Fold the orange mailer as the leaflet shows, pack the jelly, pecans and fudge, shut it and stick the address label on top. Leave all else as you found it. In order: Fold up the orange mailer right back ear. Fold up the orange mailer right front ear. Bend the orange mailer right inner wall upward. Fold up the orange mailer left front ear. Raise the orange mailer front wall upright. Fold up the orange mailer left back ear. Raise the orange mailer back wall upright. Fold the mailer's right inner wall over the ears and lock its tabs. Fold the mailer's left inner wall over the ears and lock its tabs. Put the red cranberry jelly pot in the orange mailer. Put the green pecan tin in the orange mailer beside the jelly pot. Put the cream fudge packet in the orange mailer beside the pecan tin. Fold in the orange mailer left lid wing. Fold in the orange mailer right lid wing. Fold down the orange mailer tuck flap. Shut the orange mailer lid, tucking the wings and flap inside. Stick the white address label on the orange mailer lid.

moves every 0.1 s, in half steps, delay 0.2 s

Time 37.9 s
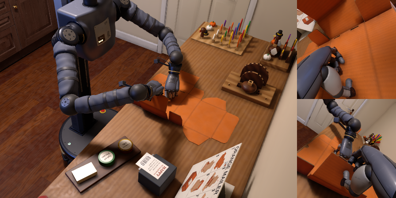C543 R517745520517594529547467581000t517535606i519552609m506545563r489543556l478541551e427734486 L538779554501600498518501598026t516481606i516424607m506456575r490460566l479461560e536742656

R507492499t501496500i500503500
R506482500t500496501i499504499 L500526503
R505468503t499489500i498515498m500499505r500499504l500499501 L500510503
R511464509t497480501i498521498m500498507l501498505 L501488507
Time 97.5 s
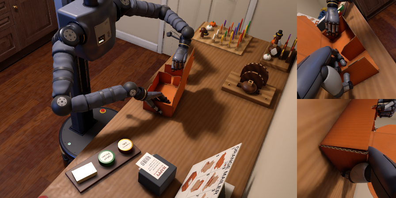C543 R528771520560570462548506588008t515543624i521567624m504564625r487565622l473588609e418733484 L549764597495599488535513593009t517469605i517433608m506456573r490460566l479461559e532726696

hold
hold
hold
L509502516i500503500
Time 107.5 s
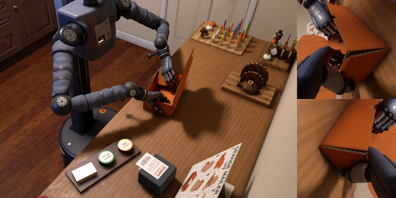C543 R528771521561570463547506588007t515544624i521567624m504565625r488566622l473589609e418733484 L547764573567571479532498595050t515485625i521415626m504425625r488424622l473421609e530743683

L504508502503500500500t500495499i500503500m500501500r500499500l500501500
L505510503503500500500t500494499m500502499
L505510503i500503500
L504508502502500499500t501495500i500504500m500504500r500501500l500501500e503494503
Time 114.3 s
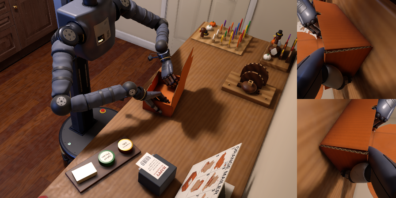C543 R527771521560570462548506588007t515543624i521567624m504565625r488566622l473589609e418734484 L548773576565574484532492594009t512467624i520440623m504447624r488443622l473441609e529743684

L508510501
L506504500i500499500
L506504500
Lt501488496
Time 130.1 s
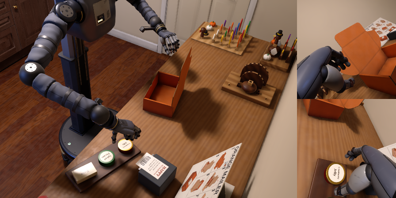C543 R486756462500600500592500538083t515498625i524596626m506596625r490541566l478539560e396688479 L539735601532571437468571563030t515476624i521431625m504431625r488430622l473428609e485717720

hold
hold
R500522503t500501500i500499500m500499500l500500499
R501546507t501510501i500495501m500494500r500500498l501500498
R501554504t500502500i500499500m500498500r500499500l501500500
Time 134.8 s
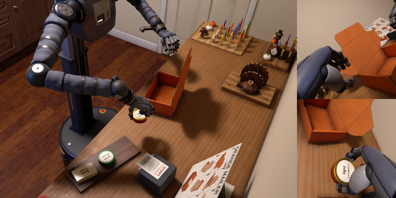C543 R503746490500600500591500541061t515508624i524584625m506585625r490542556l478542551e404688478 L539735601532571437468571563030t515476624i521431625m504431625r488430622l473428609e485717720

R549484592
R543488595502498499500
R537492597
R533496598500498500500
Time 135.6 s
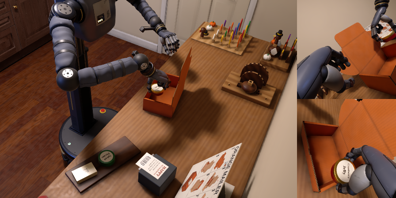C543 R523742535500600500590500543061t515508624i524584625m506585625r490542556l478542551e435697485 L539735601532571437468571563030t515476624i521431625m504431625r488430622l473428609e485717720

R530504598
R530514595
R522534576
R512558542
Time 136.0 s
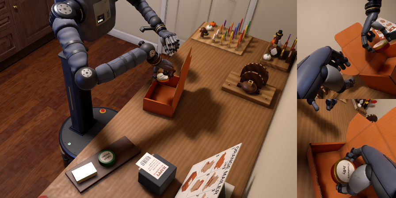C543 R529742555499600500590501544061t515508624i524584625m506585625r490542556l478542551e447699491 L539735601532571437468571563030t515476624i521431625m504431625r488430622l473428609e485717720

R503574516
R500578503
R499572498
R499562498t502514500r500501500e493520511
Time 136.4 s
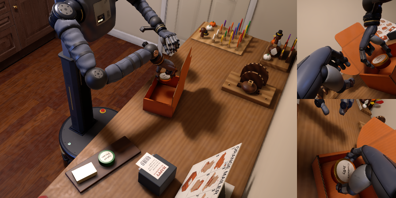C543 R532754566499600500590501544061t515508624i524584625m506585625r490542556l478542551e453707499 L539735601532571437468571563030t515476624i521431625m504431625r488430622l473428609e485717720

R500550500
R498536501
R498522501
R499512498
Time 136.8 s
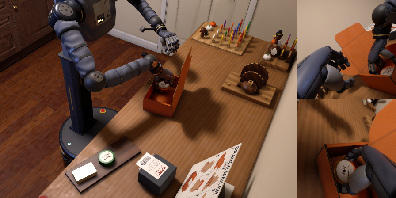C543 R532768566499600500590501544061t515508625i524584625m506584625r490543556l478542551e451712502 L539735601532571437468571563030t515476624i521431625m504431625r488430622l473428609e485717720

R500506500
hold
hold
hold
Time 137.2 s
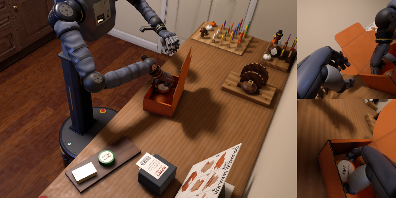C543 R532772566500600500590500544061t516508625i524584625m506584625r490543556l478542551e451714503 L539735601532571437468571563030t515476624i521431625m504431625r488430622l473428609e485717720

Rt500507500i500496500m500497500
Rt499500500i500499500m500499500
Rt500499500i500502500m500502500
Rt500498500i500503500m500503500
Rt500497500i500504500m500504500
Rt500492500i500508500m500508500r500499502l500499501
Rt500492500i500509500m500508500r500500504l501498505
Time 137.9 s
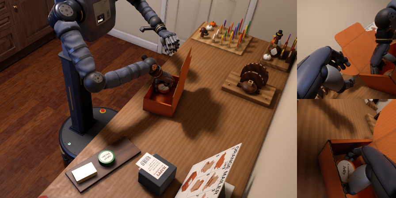C543 R532772566499600500590501544065t515506625i524586625m506586625r490543556l478542551e451714503 L539735601532571437468571563030t515476624i521431625m504431625r488430622l473428609e485717720

Rt500495500m500506500r500499504l500499503
Rm500503500r500497504l501498505
Rr500497504l500499504
R499490498r500499504l501499504
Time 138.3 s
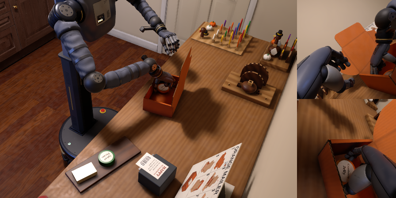C543 R532772566500600500590500544082t515498625i524595626m506595625r490543560l478541554e451714503 L539735601532571437468571563030t515476624i521431625m504431625r488430622l473428609e485717720

R499472498r500501503
R500444500r500500502
R500416500r500500502l500500501
R499400493
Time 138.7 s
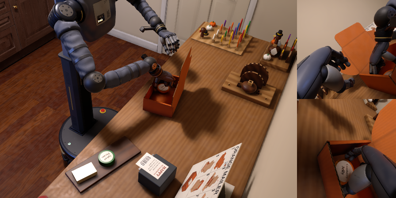C543 R532768566500600500590500544083t515498625i524596625m506596625r490541564l479539559e451712501 L539735601532571437468571563030t515476624i521431625m504431625r488430622l473428609e485717720

R492402478
R484424453499498498500e482452460
R473460424495498497500e455460452
R466486406492498496500
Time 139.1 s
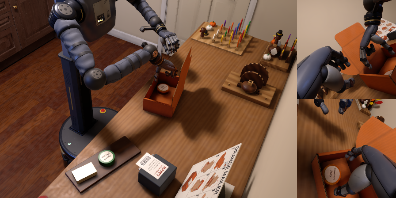C543 R531749564500600500590500544083t515498625i524596625m506596625r490540566l478539560e452705497 L539735601532571437468571563030t515476624i521431625m504431625r488430622l473428609e485717720

R466496401492496496500
R466498401492498496500
R465498402491498495500
R465498402491498495500
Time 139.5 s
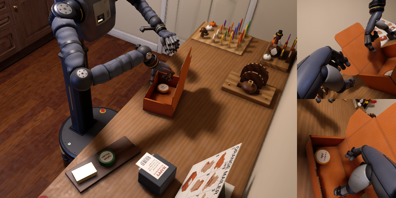C543 R525744544503600494589500546083t515498625i524596625m506596625r490540566l478539560e439697487 L539735601532571437468571563030t515476624i521431625m504431625r488430622l473428609e485717720

R462500402492498496500
R457502403492496496500
R451504408491496495500
R445508413491498495500e420468489
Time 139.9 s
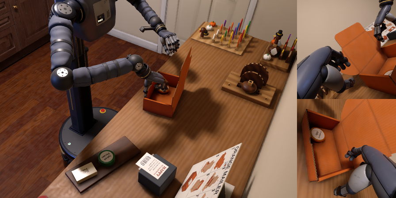C543 R517743522507599488588500547083t515498625i524596625m506596625r490540566l478539560e422693480 L539735601532571437468571563030t515476624i521431625m504431625r488430622l473428609e485717720

R441512414492498496500
R439512415492498496500
R439512415491498495500
R439512415491498495500
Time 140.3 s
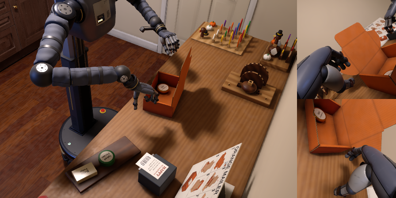C543 R505745502511598481587500549083t515498625i524596625m506596625r490540566l478539560e404686478 L539735601532571437468571563030t515476624i521431625m504431625r488430622l473428609e485717720

R439512415492498496500
R439512415492498496500
R438514414491498495500
R438514414491498495500
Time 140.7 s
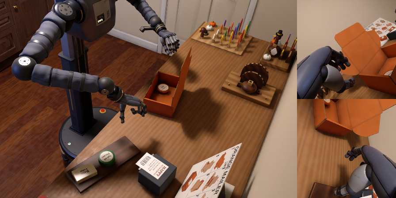C543 R492747483515596475586500551083t515498625i524596625m506596625r490540566l478539560e389681479 L539735601532571437468571563030t515476624i521431625m504431625r488430622l473428609e485717720

R439514415491496495500
R442516415491496495500
R444522414491498495500
R453526425492498496500
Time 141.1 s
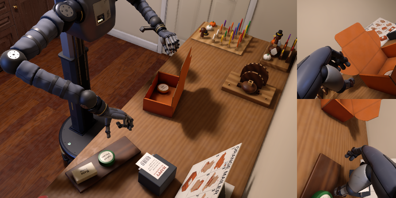C543 R478750463519593469585500552083t515498625i524596625m506596625r490540566l478539560e379676482 L539735601532571437468571563030t515476624i521431625m504431625r488430622l473428609e485717720

R465524440
R480516464497498500500
R493506485
R499500498
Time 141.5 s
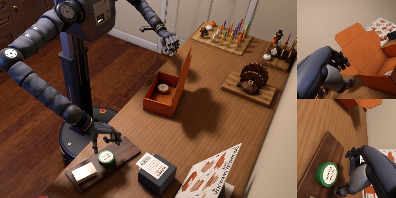C543 R468755447522591465584500553083t515498625i524596625m506596625r490540566l478539560e377675483 L539735601532571437468571563030t515476624i521431625m504431625r488430622l473428609e485717720

hold
hold
R501524504
R504550507
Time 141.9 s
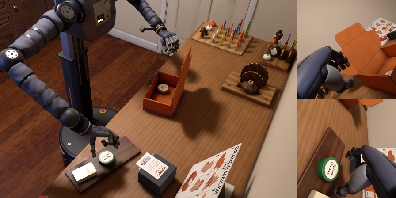C543 R467756445523591464584500554083t515498625i524596625m506596625r490540566l478539560e377676483 L539735601532571437468571563030t515476624i521431625m504431625r488430622l473428609e485717720

R505556506
R501548502
R500534500
R498522501
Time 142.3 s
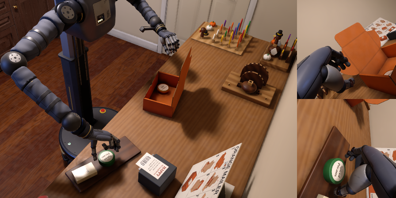C543 R468764446523591464584500554083t515498625i524596625m506596625r490540566l478539560e380680482 L539735601532571437468571563030t515476624i521431625m504431625r488430622l473428609e485717720

Re507500496
R500502500
hold
hold
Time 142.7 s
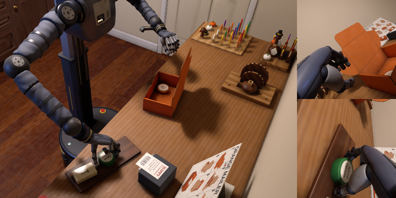C543 R467770446523591464584500554083t515498625i524596625m506596625r490540566l478539560e382682482 L539735601532571437468571563030t515476624i521431625m504431625r488430622l473428609e485717720

Rt500503500i500496500m500496500
Ri500495500m500495500
Rt500503500m500495500
Rt500503500i500495500m500495500
Rt500503500i500495500m500495500
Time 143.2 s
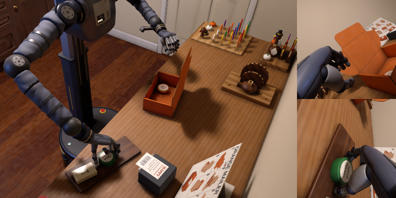C543 R468770446523591464584500554078t515500625i524593625m506593625r490540566l478539560e382682482 L539735601532571437468571563030t515476624i521431625m504431625r488430622l473428609e485717720

Rt500503500i500495500m500495500
Rt500503500i500495500m500495500
Rt499500500i500495500m500495500
Rt500499500i499500500m500499500
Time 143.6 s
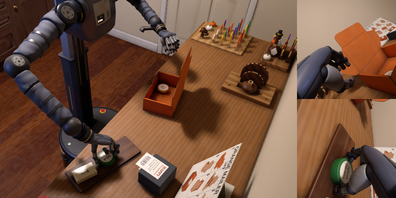C543 R468770446523591464584500554069t515503625i524587625m506587625r490540566l478539560e382682482 L539735601532571437468571563030t515476624i521431625m504431625r488430622l473428609e485717720

Rt500506500i500499500m500499499r500500499l500500499
Rt501512500i500497500m500497499r500500497l501500497
Rt501515500i500494500m500495499
Rt500512500i499493500r500500497
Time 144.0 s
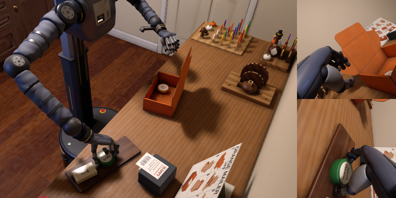C543 R468770446523591464584500554068t515502625i523586625m506585625r490540566l478539559e382682482 L539735601532571437468571563030t515476624i521431625m504431625r488430622l473428609e485717720

Rt500513500i499491500m500492499r500500497l501500498
Rl501500498
Rr500500497l500500498
Ri500493500r500500497l500500498
R500498500
R500486500r500501497l500501498
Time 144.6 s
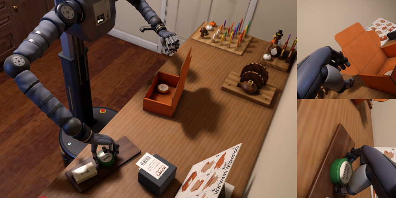C543 R468770446523591464584500554065t515504625i524585626m506584625r490540560l479539555e382682482 L539735601532571437468571563030t515476624i521431625m504431625r488430622l473428609e485717720

R501470502500498500500
R501448502500496500500
R504430507500494500500m500494500r499501499l500501499
R519430529500490500500
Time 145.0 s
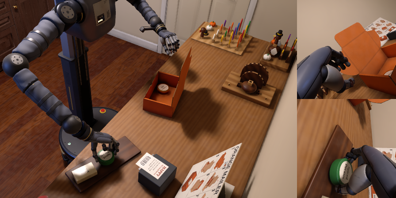C543 R468765446523591465584500555065t515504625i524585626m506584625r490541557l479540552e381680482 L539735601532571437468571563030t515476624i521431625m504431625r488430622l473428609e485717720

R538440554500488500500
R553460573500488500500t501513500i499492500m500493499r500502499l500501499
R558478582500486500500
R561486585500486500500
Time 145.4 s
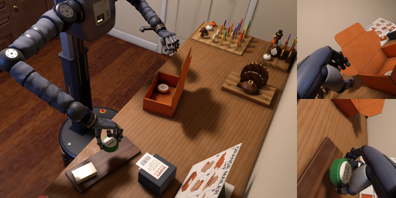C543 R473751454525591466579501561065t515504625i524585626m506584626r490542557l478541552e378675482 L539735601532571437468571563030t515476624i521431625m504431625r488430622l473428609e485717720

R561486585502486499500
R559484586502486499500
R559486586500488500500e542512488
R561486585500488500500e552512488
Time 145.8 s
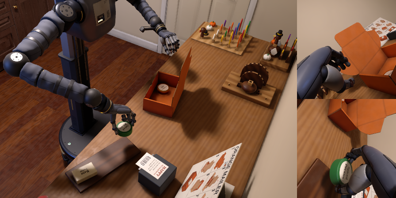C543 R487748473529591469572500569065t516504625i524585626m506584626r490543556l478542551e383678481 L539735601532571437468571563030t515476624i521431625m504431625r488430622l473428609e485717720

R561486585502486499500e555522491
R559488586502486499500
R559486586500488500500
R559484586500488500500
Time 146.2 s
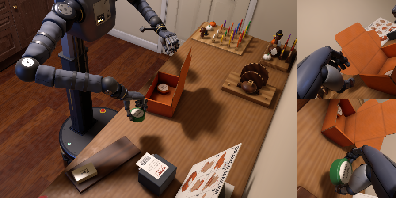C543 R501745492532591473565500576065t516504625i524585626m506584626r490543556l478542551e393682478 L539735601532571437468571563030t515476624i521431625m504431625r488430622l473428609e485717720

R559486586500486500500
R561490585500486500500
R561494585500488500500e586516509
R559498586502488499500
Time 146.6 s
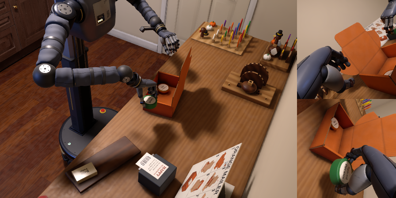C543 R514742512534591476557501582065t516504625i524585626m506584626r490543556l478542551e409688478 L539735601532571437468571563030t515476624i521431625m504431625r488430622l473428609e485717720

R559498586502486499500
R559500586500486500500
R561502585500488500500
R559510583500492500500
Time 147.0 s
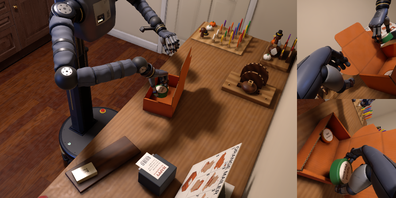C543 R528742531537591480548500587065t516504625i524585626m506584626r490543556l478542551e428692481 L539735601532571437468571563030t515476624i521431625m504431625r488430622l473428609e485717720

R553522576500494500500
R534546553e545522532
R515568524
R504576505500500497500
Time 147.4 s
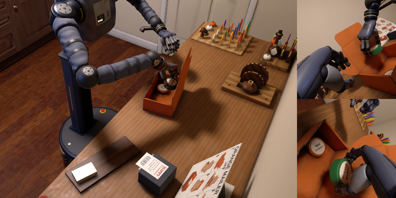C543 R540746548537591482543500590065t516504625i524585626m506584626r490543556l478542551e446697490 L539735601532571437468571563030t515476624i521431625m504431625r488430622l473428609e485717720

R498576501
R497570500
R500558500
R500542500
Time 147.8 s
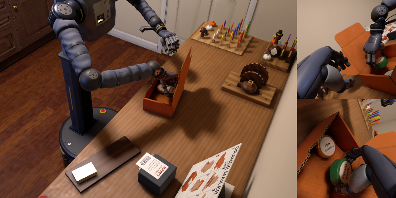C543 R541763550538591482543500590065t516504625i524585626m506584626r490543556l478542551e449704495 L539735601532571437468571563030t515476624i521431625m504431625r488430622l473428609e485717720

R498530501
R499516498
R499508498
hold
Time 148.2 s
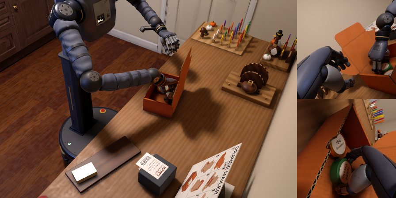C543 R541771550538591482543500590065t516504625i524585626m506584626r490543556l478542551e448709497 L539735601532571437468571563030t515476624i521431625m504431625r488430622l473428609e485717720

hold
Rt500511500i499495499m500495499
R500500500t500504500i500498500m500498500
Rt500499500i500501500m500501500
Rt500498500i500502500m500502500
Rt500497500i500503500m500503500
Rt500496500i500504500m500504500
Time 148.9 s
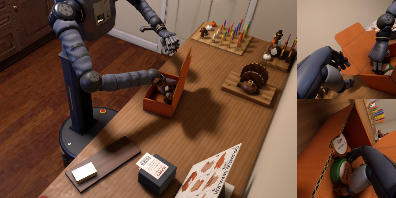C543 R541772550538591482543500590068t516503624i524586626m506585626r490543556l478542551e448709497 L539735601532571437468571563030t515476624i521431625m504431625r488430622l473428609e485717720

Rt500494500i500508500m500510500r500498504l501498502
Rt500498500i500507500r500499503l500499503
Rr500498507l501498506
Rr500500504l500499503
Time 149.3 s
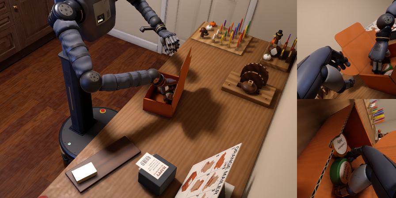C543 R541772550538591482543500590080t516497624i524593626m506592626r490542558l478541552e448709497 L539735601532571437468571563030t515476624i521431625m504431625r488430622l473428609e485717720

R500498500t499500500r500500504
R500484500r500500502l500500502
R500466500r500500502
R500440500r500500502
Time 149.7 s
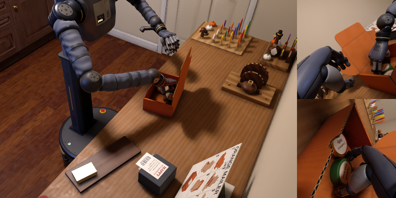C543 R541772550538591482543500590083t515498625i524595626m506596626r490541563l478540556e448709497 L539735601532571437468571563030t515476624i521431625m504431625r488430622l473428609e485717720

R499418498r500500502l500500502
R497408497r500499501
R492414491r500499501e498454476
R477434467501504502500l501499501
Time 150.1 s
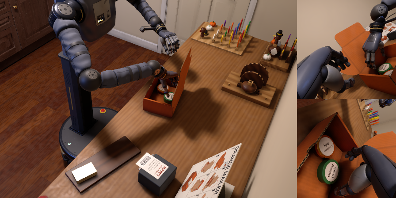C543 R541757550538591482543500590083t515498625i524595626m506596626r490541565l478540559e448704494 L539735601532571437468571563030t515476624i521431625m504431625r488430622l473428609e485717720

R462458443501508502500
R452478431504520502500
R450490427506532500500
R450496425507536499500
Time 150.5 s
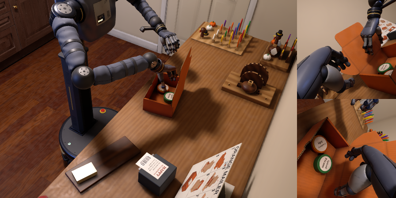C543 R535744541537591480548500588083t515498625i524595626m506596626r490540566l479539560e442696488 L539735601532571437468571563030t515476624i521431625m504431625r488430622l473428609e485717720

R451498426508538501500
R451498426508538501500
R450500427507538502500
R447502427507536502500
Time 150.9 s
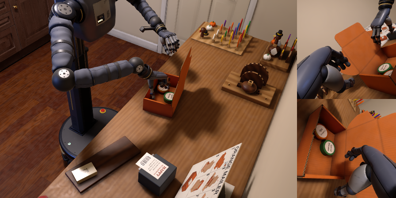C543 R524743524531592477570495571083t515498625i524595626m506596626r490540566l479539560e425695481 L539735601532571437468571563030t515476624i521431625m504431625r488430622l473428609e486717720

R447502427507536499500
R447504427507538499500
R445508428507538502500e435474497
R445508428507538502500
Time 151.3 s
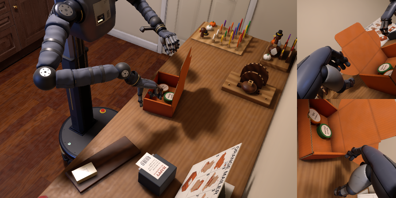C543 R512743508523594474587491548083t515498625i524595626m506596626r490540566l479539560e408692479 L539735601532571437468571563030t515476624i521431625m504431625r488430622l473428609e486717720

R446506430507536502500
R445506428507536502500
R445508428507538499500
R445508428507538499500
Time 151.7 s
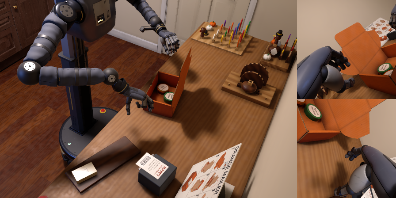C543 R499745492515596474597490520083t515498625i524595626m506596626r490540566l479539560e394687479 L539735601532571437468571563030t515476624i521431625m504431625r488430622l473428609e486717720

R445506428507538502500
R445506428507538502500
R445506428507536502500
R445506428507536502500
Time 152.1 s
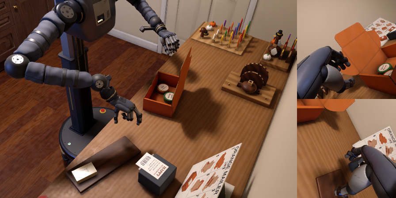C543 R486747476507597477599490490083t515498625i524595626m506596626r490540566l479539560e383681481 L539735601532571437468571563030t515476624i521431625m504431625r488430622l473428609e486717720

R445508428508538501500
R445508428507538499500
R444506427506538500500
R444506427507536502500
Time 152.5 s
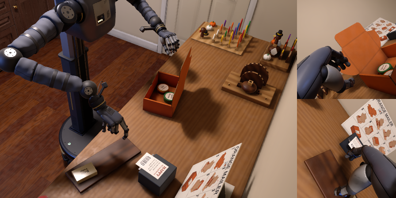C543 R474748460501598482592492462083t515498625i524595626m506596626r490540566l479539560e376675483 L539735601532571437468571563030t515476624i521431625m504431625r488430622l473428609e486717720

R445506428507536502500
R445508428506538500500
R444510427506538500500
R445516428508538501500
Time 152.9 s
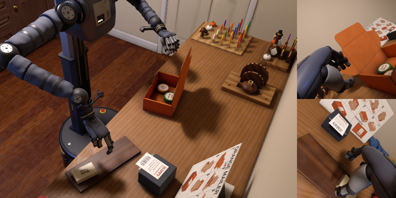C543 R461750444496599488578496437083t515498625i524595626m506596626r490540566l479539560e373671484 L539735601532571437468571563030t515476624i521431625m504431625r488430622l473428609e486717720

R449522433508534501500
R459522445504520502500
R472518461500508500500
R486510480
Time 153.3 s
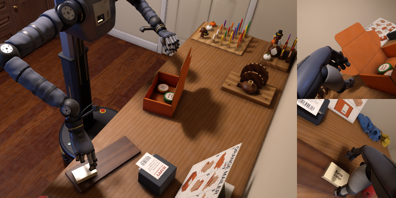C543 R449754429493600495558500419083t515498625i524595626m506596626r490540566l479539560e373671484 L539735601532571437468571563030t515476624i521431625m504431625r488430622l473428609e485717720

R493502495
R498498501498500501500
hold
hold
